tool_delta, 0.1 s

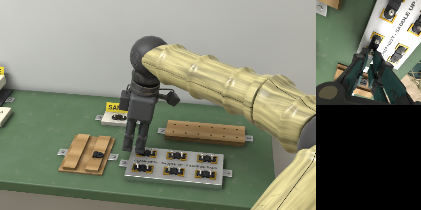R -53 686 910, -17 99 0, -3 0 -100, 12. Camera 1533, 0 54 84, 100 0 0

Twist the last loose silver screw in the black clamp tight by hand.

R501508500491500450500
